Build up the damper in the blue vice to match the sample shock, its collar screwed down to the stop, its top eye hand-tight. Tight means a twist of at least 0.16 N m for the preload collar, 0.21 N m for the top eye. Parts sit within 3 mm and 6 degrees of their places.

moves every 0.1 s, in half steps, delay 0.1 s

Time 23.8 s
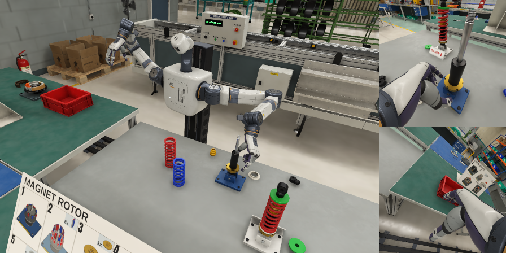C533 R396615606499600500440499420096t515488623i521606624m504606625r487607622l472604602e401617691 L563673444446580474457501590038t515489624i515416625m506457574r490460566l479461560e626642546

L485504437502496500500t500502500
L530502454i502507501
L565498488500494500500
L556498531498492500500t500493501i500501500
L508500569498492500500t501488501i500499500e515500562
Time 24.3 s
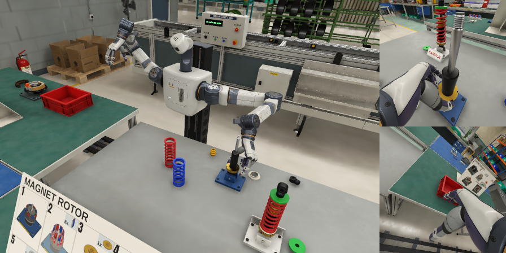C533 R395616606500600500440500420096t515488623i521606624m504606625r487607622l472604602e401617691 L562674435447580473454500589049t515500624i515416626m506457574r490460566l479461560e624642539

L455502556500494500500e506506521
L438500503500494500500t500499500
L458500454
L490502435502496500500i502505501
L534502457502496500500i501508501
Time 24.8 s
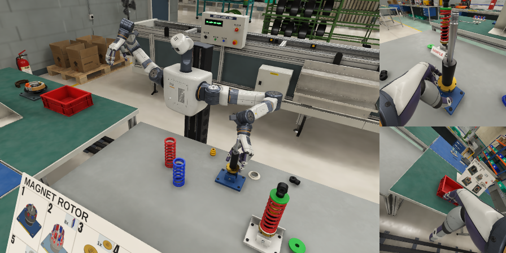C533 R396615606499600500440499420096t515488623i521606624m504606625r487607622l472604602e402617691 L558673440449580469448501586042t515490625i514410625m506457574r490460566l479461560e625642539

L567500494500494500500i500502500
L553500535498492500500
L502500568t500487500e513498555
L451500552500494500500e503504508
L436498498500494500500t500499500e488506451
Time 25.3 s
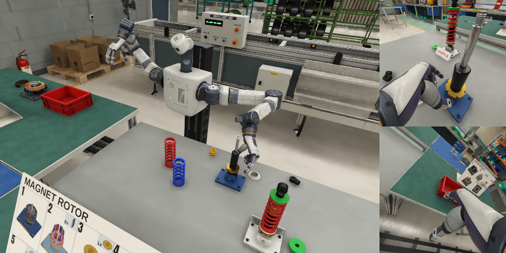C533 R396615606499600500440499420096t515488623i521606624m504606625r487607622l472604602e402617691 L564674442450580467444500583040t515491624i515416626m506457574r490460566l479461560e626641544

L462500451500494500500e480506428
L495504437502496500500
L537502461502496500500i502507500
L568500498500494500500i500502500
L551498537498494500500i500499500
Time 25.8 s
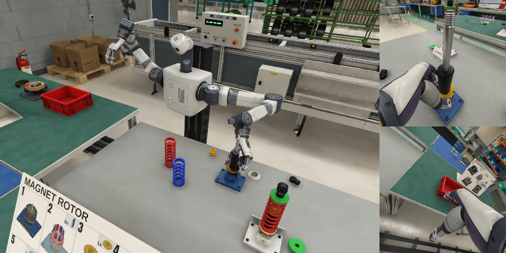C533 R395616606500600500440500420096t515488623i521606624m504606625r487607622l472604602e402617691 L559674436452580465441499581045t516496624i515416625m506457574r490460566l479461560e623642535

L496500568498494500500t500488500
L446502549500494500500t500493500
L436500494500494500500t500499500
L466500447502494500500
L502502436502496500500i502506500
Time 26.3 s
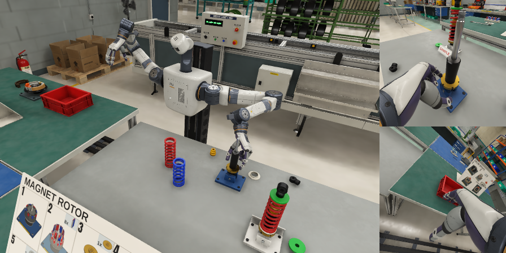C533 R396615606499600500440499420096t515488623i521606624m504606625r487607622l472604602e402617691 L559674445454580462436501577039t515489624i514413625m506457574r490460566l479461560e625641539

L539502463500494500500i501508500e500504498
L568498504498494500500i500502500e516500548
L547498542498494500500e517500558
L492500568500494500500t500488501e511498539
L444502545500494500500i500499500e493502483
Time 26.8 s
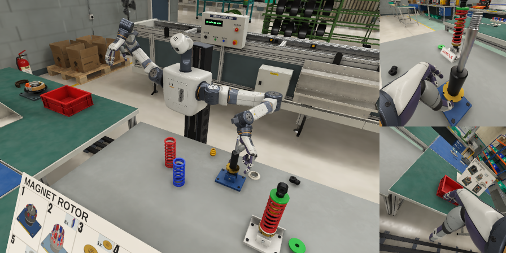C533 R395616606500600500440499420096t515488623i521606624m504606625r487607622l472604602e402617691 L565673439456580459433500574044t514496624i515416625m506457574r490460566l479461560e625642539

L437502488500494498500t500499500e480506434
L469500445500494500500
L505502438502496502500i502505501
L543502470500496500500i502507501
L567498510500494500500
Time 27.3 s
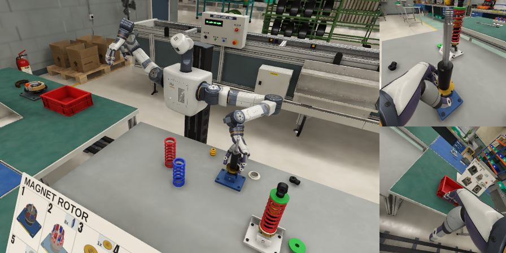C533 R396616605500600500440500420096t515488623i521606624m504606625r487607622l472604602e402617691 L557674437458580458429500570040t515490624i515414625m506457574r490460566l479461560e622643531

L542498544500492500500i500501500
L484500567500492500500t501489501i500499500
L440502541t501493500
L437502485500496500500t500499500
L462500455500496500500
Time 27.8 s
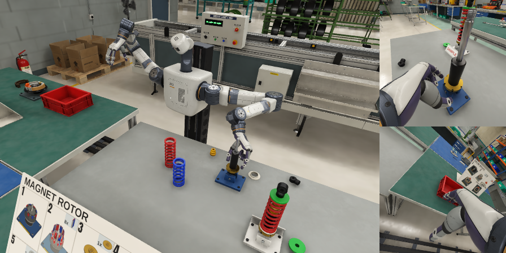C533 R396615606499600500440499420096t515488623i521606624m504606625r487607622l472604602e402617691 L559674445460580455426500567038t515490624i515416625m506457574r490460566l479461560e624641537

L477502466
Li501509501
Li501509500
Li501510500
L500500498i501512500
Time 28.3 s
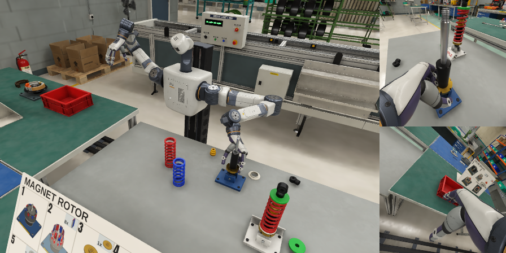C533 R396615606499600500440499420096t515488623i521606624m504606625r487607622l472604602e402617691 L555674439461580454424500565042t515491624i515410625m506457574r490460566l479461560e620642528

L517500483i501512500
L540500475i501512500e505502514
L561500495i500509500e516500544
L562500527i499498500e524500566
L515500558t499490500i499494500
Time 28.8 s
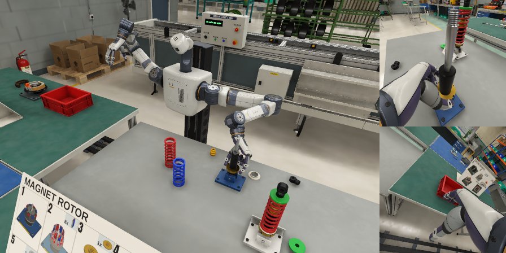C533 R395616606500600500440500420096t515488623i521606624m504606625r487607622l472604602e402617692 L560674436460580455425500566044t516499624i516423625m506457574r490460566l479461560e622642531

L459500559t500488500i500494500
L435502512t500496500
L453500458t500500501i500498500
L496500435t500502500
L528502450i502507501
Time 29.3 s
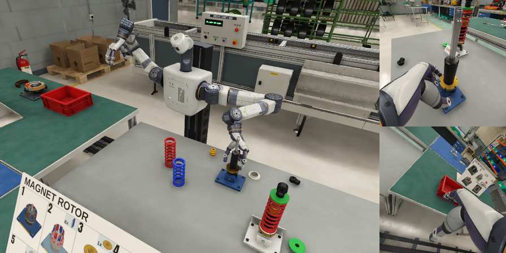C533 R396616606500600500440499420096t515488623i521606624m504606625r487607622l472604602e401617691 L557674442461580454424500565041t515489624i513410624m506457574r490460566l479461560e622642531

L561500491
L562498529i500501500
L515498558t500490501
L459500559t501489501i500499500e500504504
L435502510t500496500e486512455
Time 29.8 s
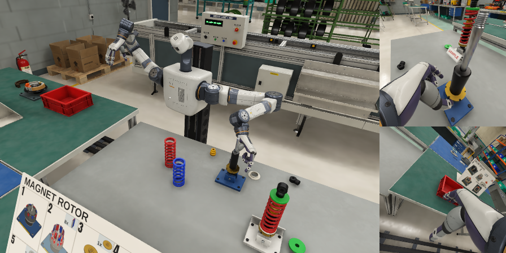C533 R396615606500600500440499420096t515488623i521606624m504606625r487607622l472604602e401617691 L565674442461580455424500565041t515493624i515416625m506457574r490460566l479461560e624641538

L453500460t499500500
L496500435
L528502450i502507501
L559500491t500501500
L562498529i500501500
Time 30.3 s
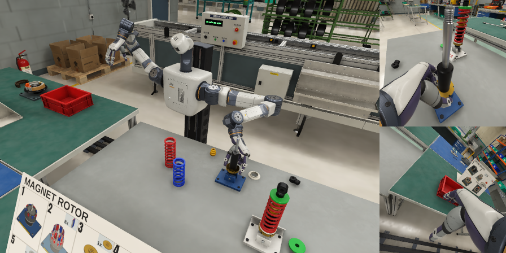C533 R396616605500600500440500420096t515488623i521606624m504606625r487607622l472604602e402617691 L558674436461580455425500566042t515493624i515415625m506457574r490460566l479461560e621643529

L515500558t500490500
L459502559t501488500i500499500
L435502510t500496500
L453500458t500504500i500495500
L496500435t500506500
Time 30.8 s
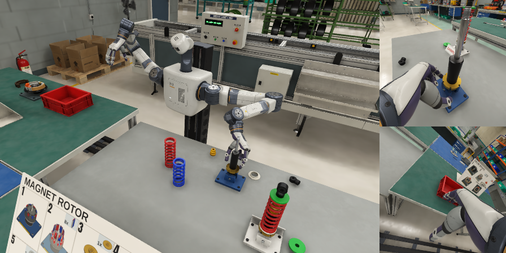C533 R396615606500600500440499420096t515488623i521606624m504606625r487607622l472604602e402617691 L558674445461580454424500565038t515489624i514414625m506457574r490460566l479461560e623641535

L529502448
L554498483e512502529
L562498507i500501500
L568498506t499493501
L564500498t500489501
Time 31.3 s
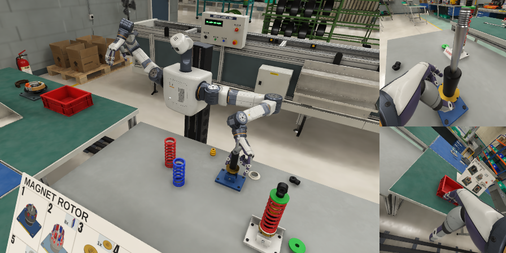C533 R395616606500600500440500420096t515488623i521606624m504606625r487607622l472604602e402617691 L561674436460580455425500566053t516502624i515411625m506457574r490460566l479461560e623642533

L531502513500498500500t503487501
L487502531t505487501
L437500515t502495500
L415498481t500502500
L445502461
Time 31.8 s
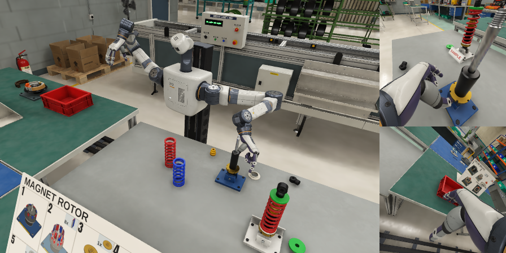C533 R396615606500600500440499420096t515488623i521606624m504606625r487607622l472604602e402617691 L566674441461580455424500565041t516491625i515412625m506457574r490460566l479461560e624641538

L493504467t502503500
L535500495
L555498513
L568498508t500492501e518500552
L566498500t498488501
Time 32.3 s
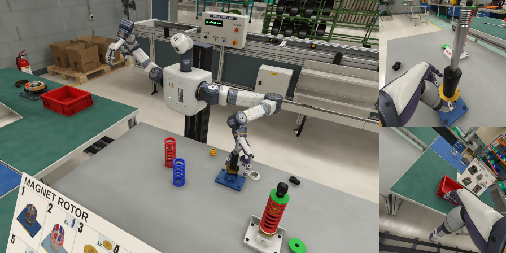C533 R395616606500600500440500420096t515488623i521606624m504606625r487607622l472604602e402617691 L563675437461580455425500566055t518504624i515412625m506457574r490460566l479461560e622641533

L541500516t497483501
L503500530t498478501
L441502513t501486500
L411498482t500501500
L432500474t501506500
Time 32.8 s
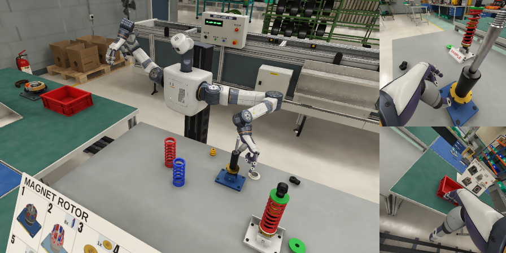C533 R396615606499600500440499420096t515488623i521606624m504606625r487607622l472604602e402617691 L567674441461580454424500565039t514489624i515412625m506457574r490460566l479461560e624641538

Lt506505501
Lt502503500
L502498502t500501500
Lt500499500i500501500
Lt500495500i500505500
